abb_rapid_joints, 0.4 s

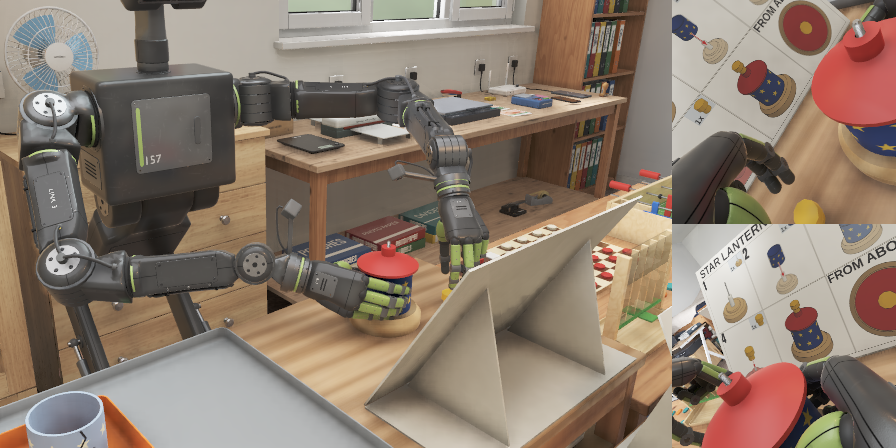R joints 52 13 -66 82 -148 22 -82, 561 157 871, 0 94 -33, 100 0 1, 77, tips 16 2 125, 22 94 125, 4 94 125, -12 93 121, -27 90 109. L joints 95 56 -103 84 91 -44 3, 589 294 863, 0 1 -100, -90 44 0, 44, tips 14 -17 124, 24 -76 126, 6 -76 125, -10 -40 66, -21 -39 60. Torso joints 335. Base. Camera 1316 -549 1373, -73 58 -36, 61 79 3
T_ROB_R: MoveAbsJ [51.6,13.5,-66.3,82.2,-148.4,21.7,-82.1], vmax, fine, tool0;
T_ROB_R: g_MoveTo 76.8;
T_ROB_R: Set_thumb [16.4,2.3,125.0];
T_ROB_R: Set_index [21.7,93.7,125.5];
T_ROB_R: Set_middle [4.3,94.5,125.5];
T_ROB_R: Set_ring [-11.7,92.5,121.3];
T_ROB_R: Set_little [-26.7,89.6,109.0];
T_ROB_L: MoveAbsJ [94.6,55.5,-103.0,84.2,91.2,-44.3,3.1], vmax, fine, tool0;
T_ROB_L: g_MoveTo 44.0;
T_ROB_L: Set_thumb [14.5,-17.3,124.3];
T_ROB_L: Set_index [23.7,-76.3,125.6];
T_ROB_L: Set_middle [5.8,-76.3,125.2];
T_ROB_L: Set_ring [-9.8,-40.1,66.1];
T_ROB_L: Set_little [-21.4,-39.1,59.6];
Set_torso [334.8];
Set_base [0.0,0.0,0.0];

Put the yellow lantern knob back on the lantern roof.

T_ROB_R: MoveAbsJ [51.6,13.4,-66.6,81.8,-148.2,21.7,-82.1], vmax, fine, tool0;
T_ROB_R: g_MoveTo 62.2;
T_ROB_R: Set_thumb [15.0,31.9,123.0];
T_ROB_R: Set_index [20.4,77.2,126.2];
T_ROB_R: Set_middle [4.1,85.3,125.3];
T_ROB_R: Set_ring [-11.6,87.9,121.4];
T_ROB_R: Set_little [-27.3,91.3,109.0];
T_ROB_L: MoveAbsJ [93.2,55.6,-103.1,84.2,90.4,-43.0,3.3], vmax, fine, tool0;
T_ROB_L: g_MoveTo 44.4;
T_ROB_L: Set_thumb [14.5,-17.4,124.3];
T_ROB_L: Set_middle [5.8,-76.9,125.2];
T_ROB_L: Set_ring [-9.9,-40.2,65.3];
T_ROB_L: Set_little [-21.2,-39.1,59.7];
Set_base [-0.2,0.1,0.0];
